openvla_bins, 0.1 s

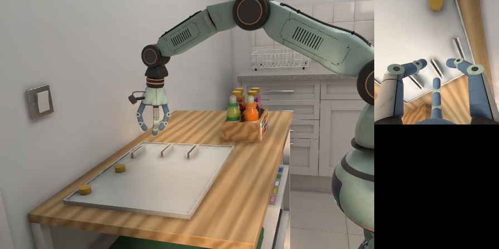R -116 13 1266, -6 94 32, -20 -33 92, 47, tips 0 -31 146, 27 15 147, -27 16 146. Base. Camera 478, -8 -96 -28

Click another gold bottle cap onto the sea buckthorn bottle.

114 137 119 129 127 129 84 128 128 128 128 128 128 128 128 128 128 128 128
